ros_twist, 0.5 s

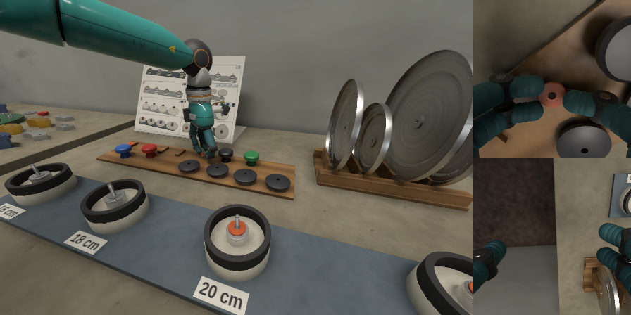R 308 -422 339, 0 1 -100, -1 100 1, 80, tips 0 -49 145, 12 48 147, -12 48 147. L 569 245 9, 1 0 -100, -64 -77 -1, 14, tips 0 17 130, 12 -14 131, -12 -14 131. Base. Head 18 29. Camera 194 28 234, 83 27 -48, 31 -95 0

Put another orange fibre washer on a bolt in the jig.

right_twist: {linear: {x: 0.000, y: 0.000, z: 0.000}, angular: {x: 0.00, y: 0.00, z: 0.00}}
right_gripper: {position: 0.080}
right_thumb: {thumb_x: 0.000, thumb_y: 0.000, thumb_z: 0.000}
right_index: {index_x: 0.000, index_y: 0.000, index_z: 0.000}
right_middle: {middle_x: 0.000, middle_y: 0.000, middle_z: 0.000}
left_twist: {linear: {x: -0.101, y: 0.019, z: 0.148}, angular: {x: 0.00, y: 0.01, z: 0.19}}
left_gripper: {position: 0.000}
left_thumb: {thumb_x: 0.000, thumb_y: 0.000, thumb_z: 0.000}
left_index: {index_x: 0.000, index_y: 0.000, index_z: 0.000}
left_middle: {middle_x: 0.000, middle_y: 0.000, middle_z: 0.000}
cmd_vel: {linear: {x: 0.000, y: 0.000}, angular: {z: 0.000}}
head: {pan: 0.00, tilt: 0.00}
